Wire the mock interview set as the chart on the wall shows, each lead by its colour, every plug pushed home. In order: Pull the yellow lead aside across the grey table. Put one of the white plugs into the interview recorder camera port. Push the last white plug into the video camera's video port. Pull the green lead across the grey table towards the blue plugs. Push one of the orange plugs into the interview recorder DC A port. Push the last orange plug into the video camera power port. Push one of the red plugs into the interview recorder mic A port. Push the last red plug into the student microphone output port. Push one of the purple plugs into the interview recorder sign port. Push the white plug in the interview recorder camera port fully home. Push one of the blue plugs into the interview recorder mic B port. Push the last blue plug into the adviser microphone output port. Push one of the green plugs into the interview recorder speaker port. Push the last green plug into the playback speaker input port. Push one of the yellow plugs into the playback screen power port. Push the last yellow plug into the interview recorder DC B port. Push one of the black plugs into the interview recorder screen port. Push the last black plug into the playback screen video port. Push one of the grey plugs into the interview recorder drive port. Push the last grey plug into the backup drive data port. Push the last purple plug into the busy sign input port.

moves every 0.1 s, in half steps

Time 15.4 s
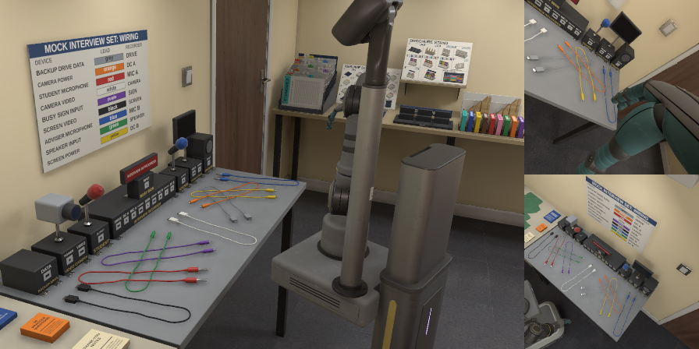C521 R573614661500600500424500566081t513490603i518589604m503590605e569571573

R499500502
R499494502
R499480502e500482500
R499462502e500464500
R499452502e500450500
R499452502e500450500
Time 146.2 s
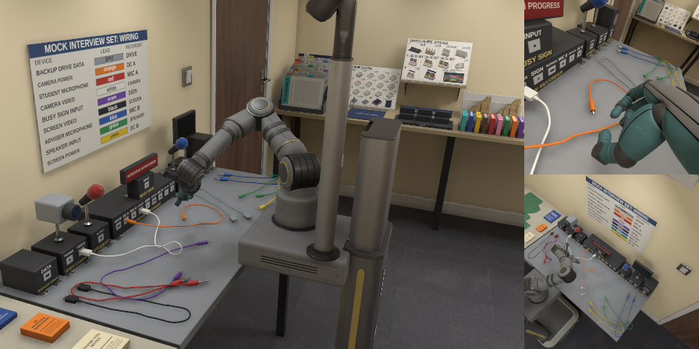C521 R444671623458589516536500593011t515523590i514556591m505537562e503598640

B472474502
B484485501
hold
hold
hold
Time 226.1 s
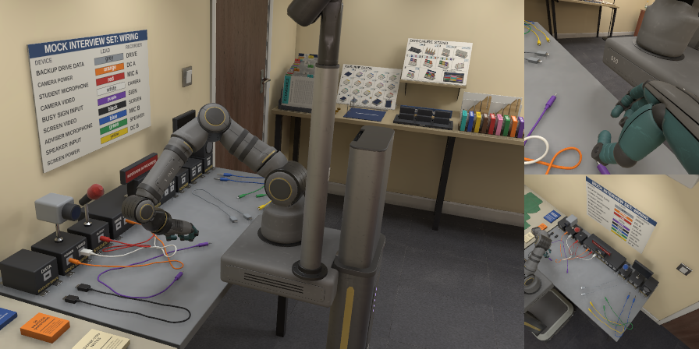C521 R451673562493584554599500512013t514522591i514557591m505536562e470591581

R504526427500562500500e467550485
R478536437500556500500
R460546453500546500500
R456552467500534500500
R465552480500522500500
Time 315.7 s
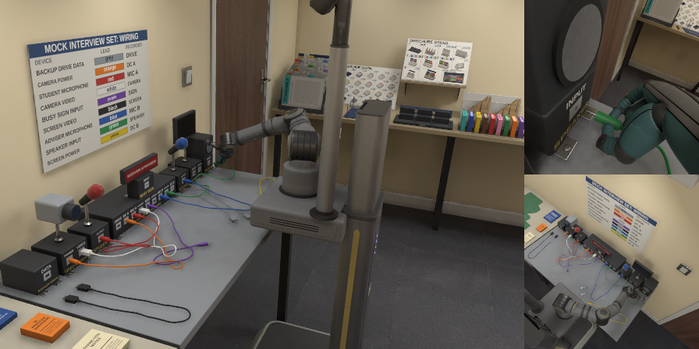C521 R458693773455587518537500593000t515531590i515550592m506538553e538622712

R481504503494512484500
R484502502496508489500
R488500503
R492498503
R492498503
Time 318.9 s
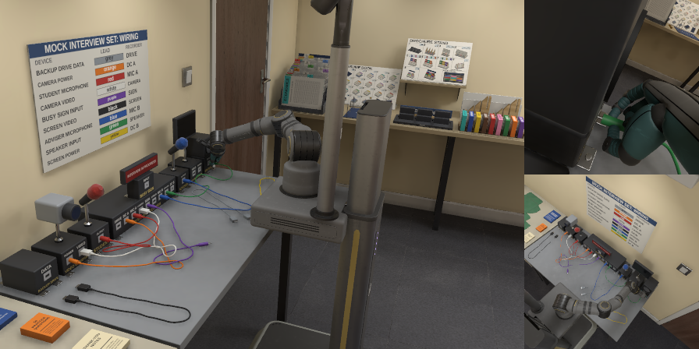C521 R451693775462590519543500590000t509533588i516550591m506537553e527624711

R501500492
R501500494e510506502
Re506506501
hold
hold
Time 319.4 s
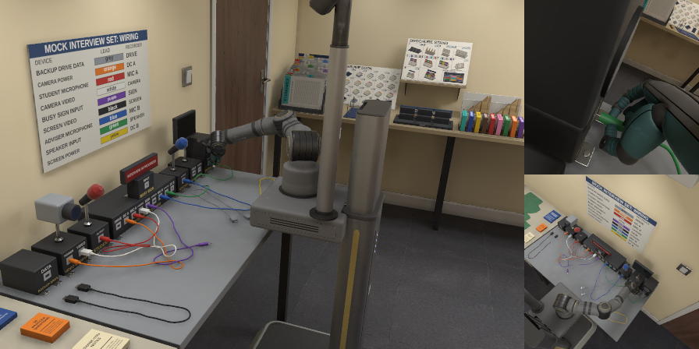C521 R452693774462591518542500591000t512533589i516550591m506537553e528625711

Rt503511494i501487493
Rt501504498i500495498
R498500499t500499500i499500500
Rt500499500i498501500
Rt500498500i499501499
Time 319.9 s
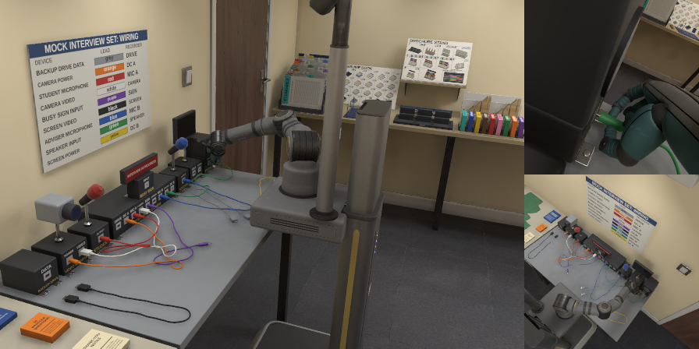C521 R452693774462591518542500591002t512531589i516552592m506537553e528625711

Rt500498500i500502499
Rt500494501i499504499m500500501
Rt502493502i499504500m500499505
Rt502494501m500500505
Ri499501500m500500504
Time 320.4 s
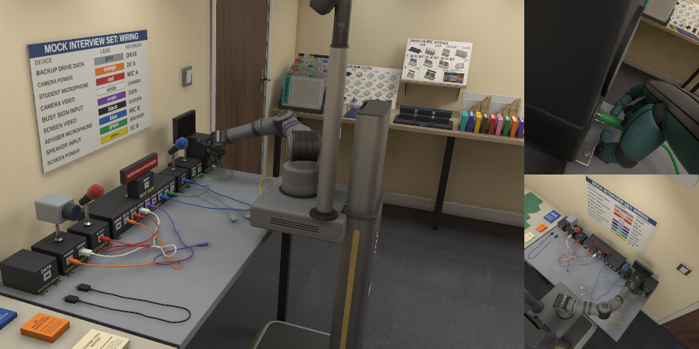C521 R452693774462591518542500591010t513524590i515557592m506537556e528625711

Rt501498500i499500500m500500503
Rm500500503
R500500500m500500504
Rm499500505
R502500501m499500505
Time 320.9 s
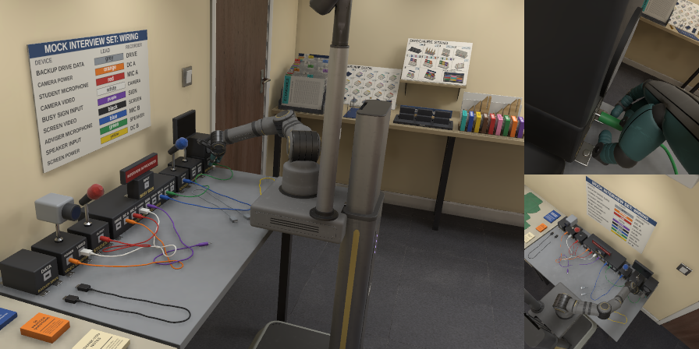C521 R452693774462591518542500591012t514523590i514557592m505536561e529624711

R504502500m499500506
R506502501m500501505
R511502500
R510502502
R508500501
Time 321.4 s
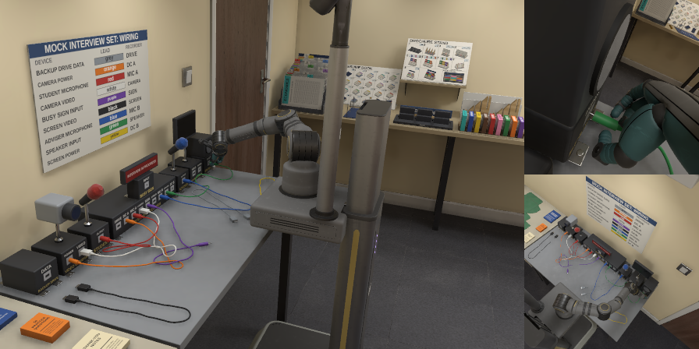C521 R454693774462591518542500591012t514522590i514557592m505537566e530624712

hold
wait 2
R500502500m500500499
R500504500
Rm500500498
Rm500500498
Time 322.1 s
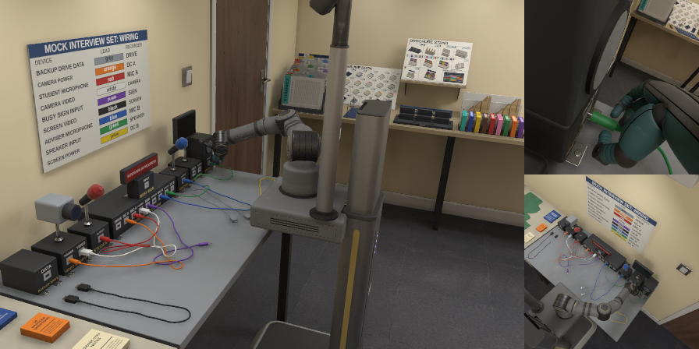C521 R454693774462591518542500591012t514522590i514557592m505537565e531624712

Rm500500498
Rm500500498
hold
Rt501503500i500497500
Rt501505500i501495500
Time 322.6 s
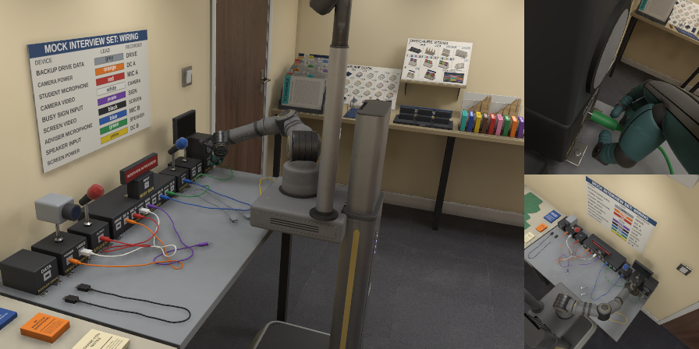C521 R454694774462591518542500591011t514523590i514556592m505537562e531624712

hold
Ri500495500
Ri500495500
Rt500501500i501495500
Rt500502500i501495500
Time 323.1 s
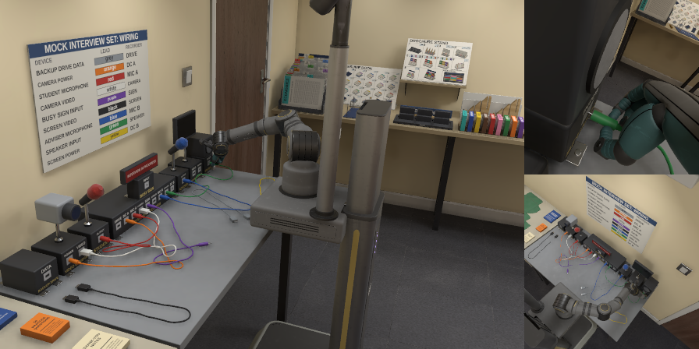C521 R454694774462591518542500591004t515527591i515550592m505537562e531624712

Rt500501499i501497498
Rt501508495i502491494m500500498
Rt502514491i503486489m500500497
Rt502516491i502485490
Rt502517491i502484490m500500497
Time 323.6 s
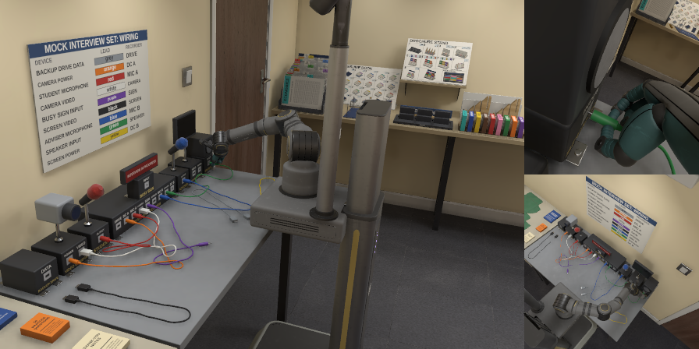C521 R454694774462591518542500591001t515529589i516547590m505537559e531624712

Ri503485491
Rm500500497
hold
hold
R499500502m500500498
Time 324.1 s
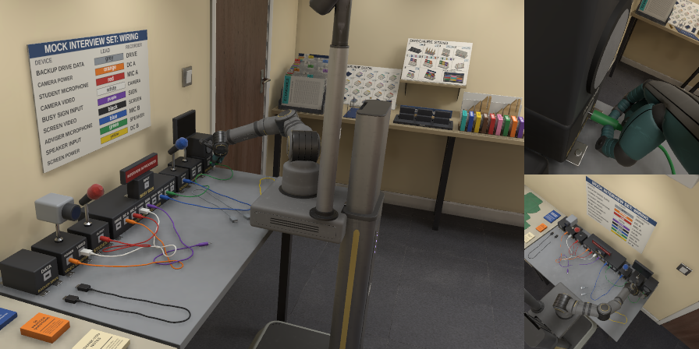C521 R454694774462591518542500591000t515529589i516547591m505537556e531624712

R497502503
hold
Rm500501498
R495500502
R493500501
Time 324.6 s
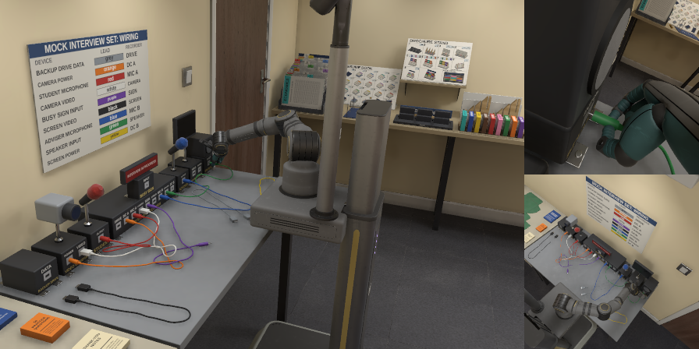C521 R454694775462591518542500591000t514530589i516547591m505538553e530624712

R488500501
R487500501
R485500500
R484500502
R482500501
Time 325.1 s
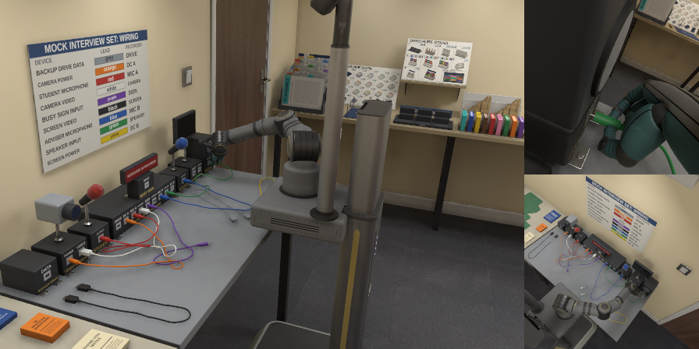C521 R454694775462591518542500591000t512530589i516547591m505538552e529625711

R480500500
R478500501t506515493i504484490
R478500501
R476500500t505514493i504484489
R476500500
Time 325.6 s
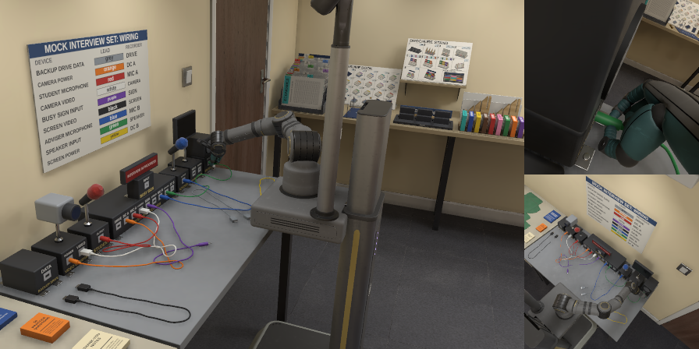C521 R452694775462591518542500591000t512531588i515547591m505538552e527625711

R482500501
hold
hold
R490498498
R495498496
R501498494
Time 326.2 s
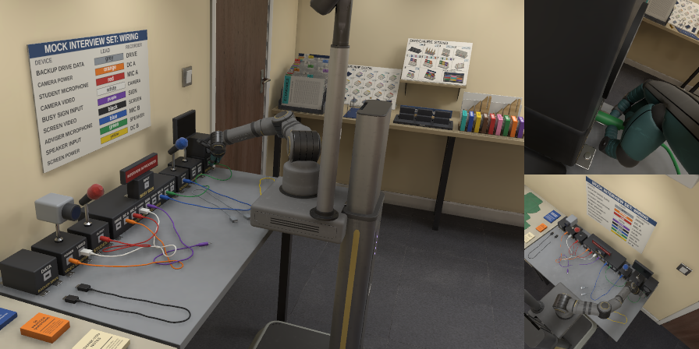C521 R452694775462591518542500591000t512531587i515547591m505538552e527625711

R505498494
hold
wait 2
Rt501507497i502491495
Rt499500500i500499500
Rt500499500i500501500
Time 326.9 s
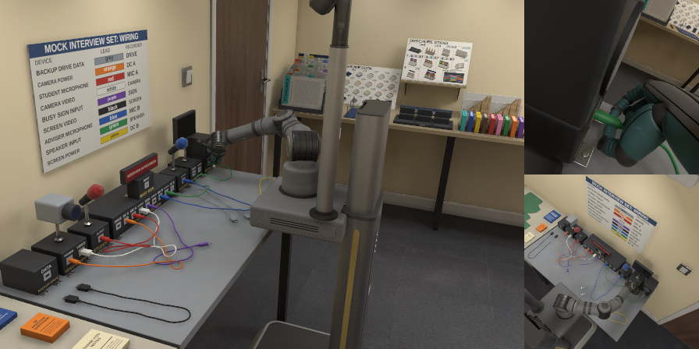C521 R452694774462591518542500591000t513530588i516548593m505538552e528624711

Rt500498500i499501499
Rt500498500i499501499
Rt500497501i500501499
Rt500494502i499506499m500499504
Ri499507499m500500505
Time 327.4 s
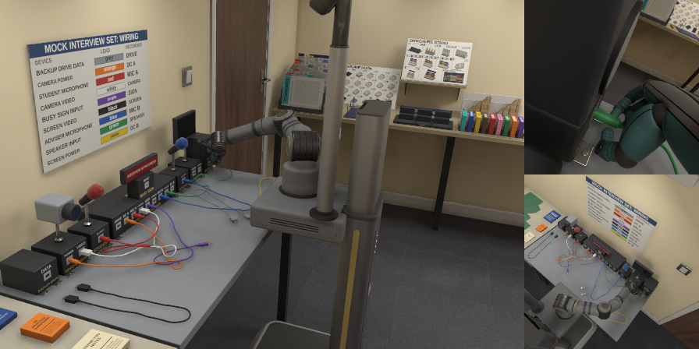C521 R452694774462591518542500591008t513525589i515554592m505538554e529624711

Rt501497501m500500505
Ri500501500m500500505
Rm500499503
Rm500500503
Rm500500503
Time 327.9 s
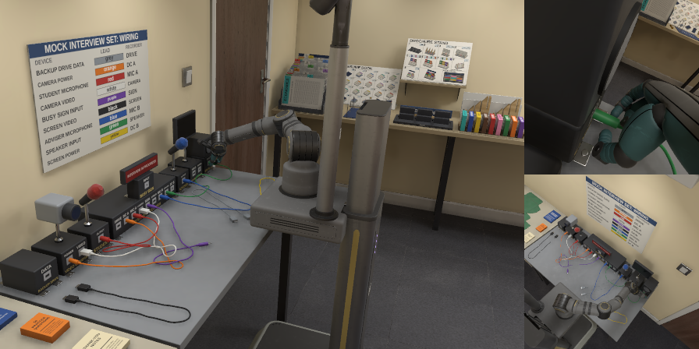C521 R453694774462591518542500591011t514523590i514556591m505537560e529624711

R500498500m500500504
R503488497
R509470495m500499504
R520450485
R537434471m500500499e556452501
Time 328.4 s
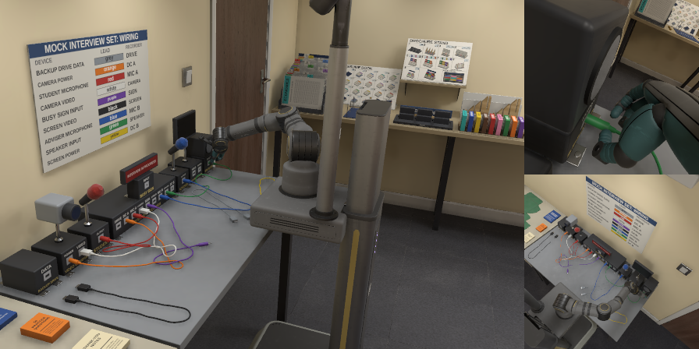C521 R455688772462591518542500591010t514523590i514556591m505536565e531621712

R553432451m500500499e573446498
R566436436m500500499e587442491
R568444427m500500499e586442484
R565452428
R556460440
